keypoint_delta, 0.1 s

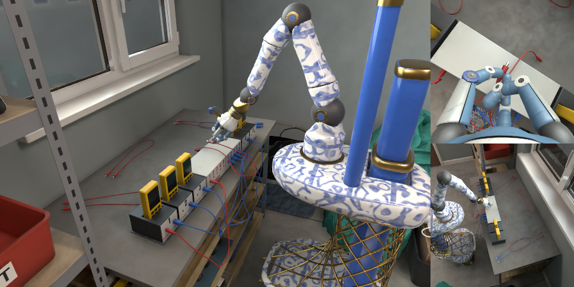R -33 595 1153, -61 79 5, 34 20 92, 10, tips 0 -7 142, -18 -10 95, -2 11 145. Base. Camera 1501, -2 47 88, 100 4 0

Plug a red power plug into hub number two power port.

R489501480506505518504500510t500513491i500500501m506481492 B500500500
